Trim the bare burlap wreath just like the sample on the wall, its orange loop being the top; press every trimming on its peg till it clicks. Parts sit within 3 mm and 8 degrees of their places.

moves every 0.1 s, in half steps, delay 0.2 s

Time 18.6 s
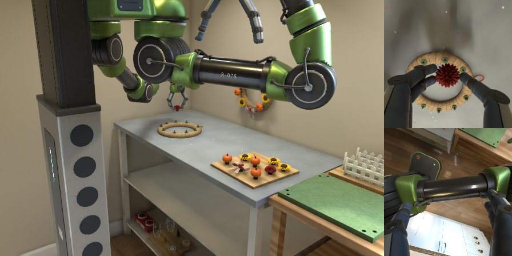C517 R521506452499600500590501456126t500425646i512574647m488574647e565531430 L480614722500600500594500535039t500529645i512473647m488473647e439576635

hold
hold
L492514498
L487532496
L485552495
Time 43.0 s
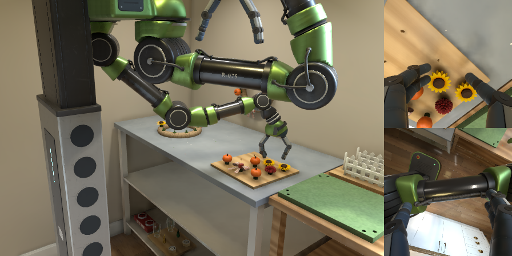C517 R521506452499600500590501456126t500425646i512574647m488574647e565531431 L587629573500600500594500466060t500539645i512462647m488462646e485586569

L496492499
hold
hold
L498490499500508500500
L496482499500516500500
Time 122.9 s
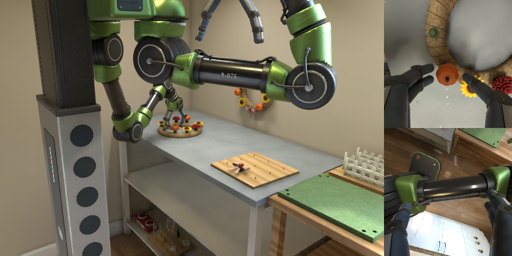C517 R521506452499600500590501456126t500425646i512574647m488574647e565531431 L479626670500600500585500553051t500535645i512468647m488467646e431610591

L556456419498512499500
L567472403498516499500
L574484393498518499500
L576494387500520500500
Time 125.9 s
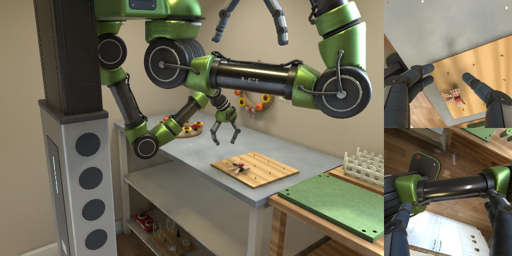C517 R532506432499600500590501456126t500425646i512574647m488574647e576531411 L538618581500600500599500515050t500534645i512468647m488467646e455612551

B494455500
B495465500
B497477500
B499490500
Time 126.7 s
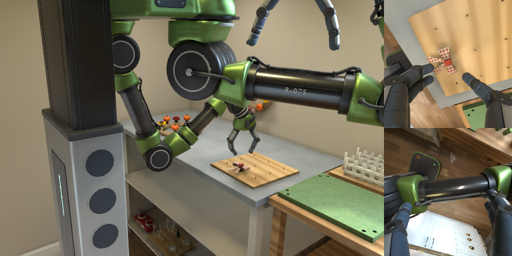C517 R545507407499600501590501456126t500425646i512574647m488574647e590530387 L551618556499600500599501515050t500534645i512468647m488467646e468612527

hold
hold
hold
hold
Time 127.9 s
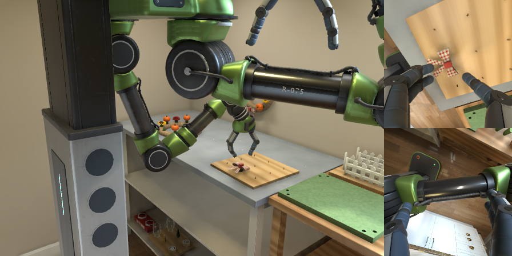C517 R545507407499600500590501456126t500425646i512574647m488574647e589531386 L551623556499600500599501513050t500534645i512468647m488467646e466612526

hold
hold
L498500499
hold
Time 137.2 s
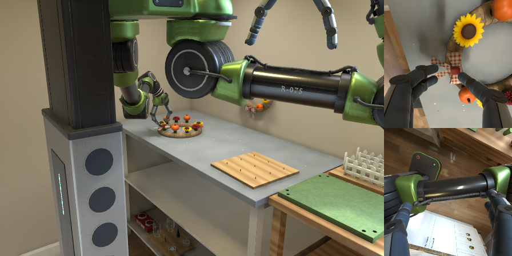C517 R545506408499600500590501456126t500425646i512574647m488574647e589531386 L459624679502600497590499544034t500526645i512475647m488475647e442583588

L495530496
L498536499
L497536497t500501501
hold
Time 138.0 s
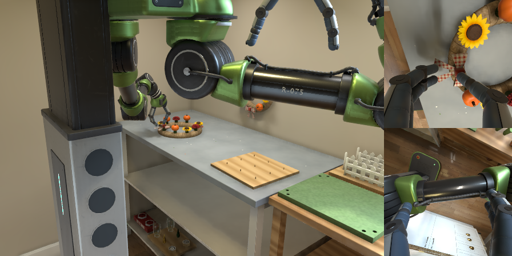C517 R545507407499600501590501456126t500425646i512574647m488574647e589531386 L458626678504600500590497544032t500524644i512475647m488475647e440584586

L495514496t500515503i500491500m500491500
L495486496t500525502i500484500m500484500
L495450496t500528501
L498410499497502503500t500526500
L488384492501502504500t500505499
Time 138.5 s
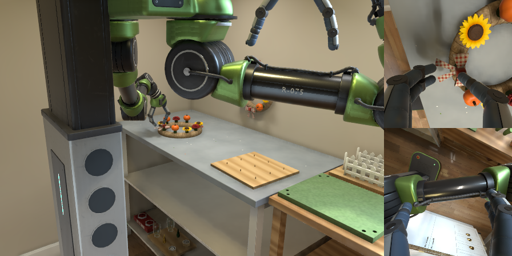C517 R545507407499600500590501456126t500425646i512574647m488574647e589531387 L457625678503600499590497544045t500530645i512468647m488468647e440585586

L473386477503502503500t500494500
L451406462503502503500t500490500
L432432450
L424458446501504502500
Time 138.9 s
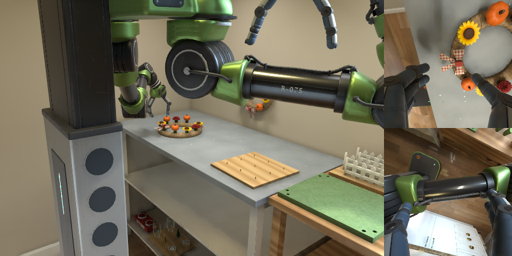C517 R545506408499600500590501456126t500425646i512574647m488574647e589531386 L456611677501600499590499543073t500549646i512460647m488459647e440582588

L428478449
L446490459
L468496476
hold
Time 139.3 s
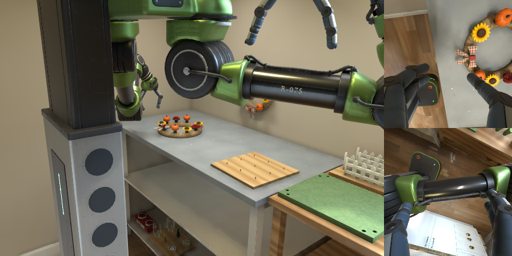C517 R545506408499600500590501456126t500425646i512574647m488574647e589531386 L445602669500600500591500542066t500543646i512459646m488459647e435585585

L495500496
hold
hold
hold
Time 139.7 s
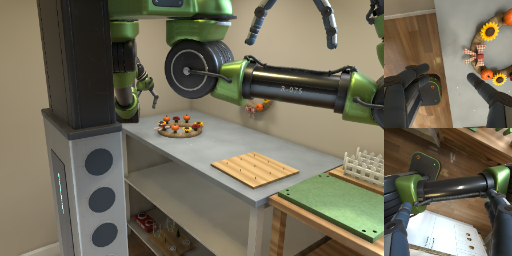C517 R545506408499600500590501456126t500425646i512574647m488574647e589531386 L441601666500600500591500541066t500543646i512459646m488459647e433587584

hold
hold
hold
hold
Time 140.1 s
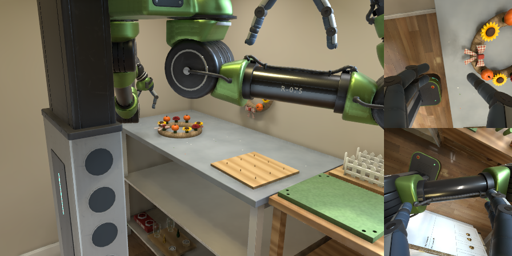C517 R545506408499600500590501456126t500425646i512574647m488574647e589531386 L441601667500600500591500541066t500543646i512459646m488459647e433587584

hold
hold
hold
hold
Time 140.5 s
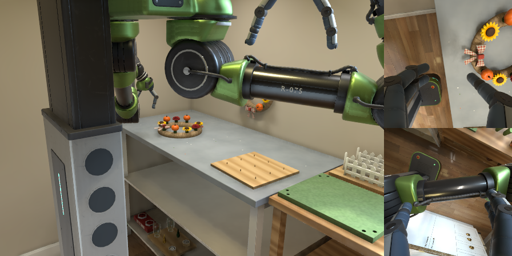C517 R545506408499600500590501456126t500425646i512574647m488574647e589531386 L441601667500600500591500541066t500543646i512459646m488459647e433587584

done
